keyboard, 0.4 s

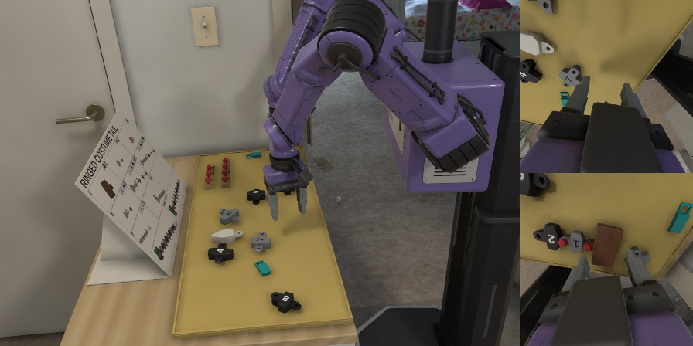R 20 647 1297, -1 100 0, -44 0 90, 68. L 17 639 976, 0 100 0, 96 0 28, 59. Base. Camera 1500, -4 48 88, 100 8 0

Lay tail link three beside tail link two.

R> d2 f9 w45 q6
